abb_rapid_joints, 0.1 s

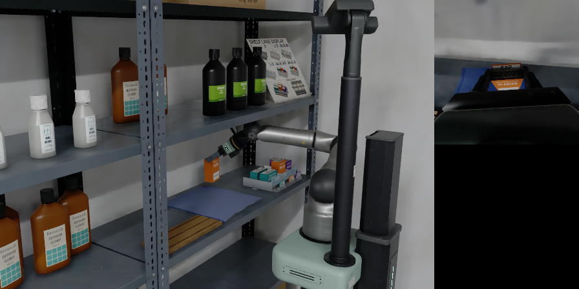R joints 82 84 97 105 82 -43 19, 651 -227 1021, 80 15 -58, 18 -98 -1, 67. Torso joints 520. Base. Camera -510 1388 1554, 56 -79 -23, -82 -58 0
MoveAbsJ [82.1,84.3,97.2,104.8,82.2,-42.7,19.1], vmax, fine, tool0;
g_MoveTo 67.1;
Set_torso [520.3];
Set_base [0.0,0.0,0.0];

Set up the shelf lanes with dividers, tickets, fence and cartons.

MoveAbsJ [85.0,86.5,98.3,99.9,89.1,-43.1,7.3], vmax, fine, tool0;
g_MoveTo 59.8;
Set_base [0.0,-0.1,0.0];
